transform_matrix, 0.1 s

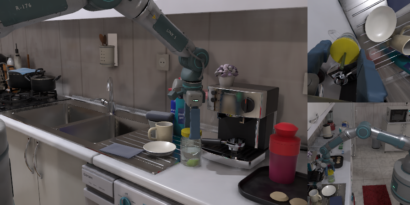R 748 -138 118, 8 10 -99, 66 74 13, 69. Camera -115 -745 439, 73 65 -21, 67 -74 0
matrix: -0.751 0.655 0.083 0.748 0.660 0.745 0.097 -0.138 0.002 0.128 -0.992 0.118; gripper: 0.069

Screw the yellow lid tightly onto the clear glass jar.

matrix: -0.495 0.859 0.131 0.755 0.869 0.489 0.079 -0.143 0.004 0.153 -0.988 0.106; gripper: 0.052
